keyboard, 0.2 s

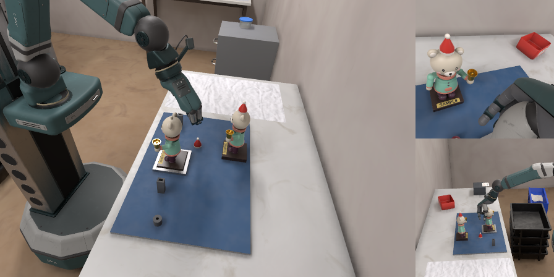R -10 415 567, 13 92 38, 53 26 -81, 12, tips 15 28 124, 16 66 125, 6 44 75. Camera 554, 5 66 75, 100 -7 0

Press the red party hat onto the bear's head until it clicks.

> d6 f22 w5 k4 q7 l1
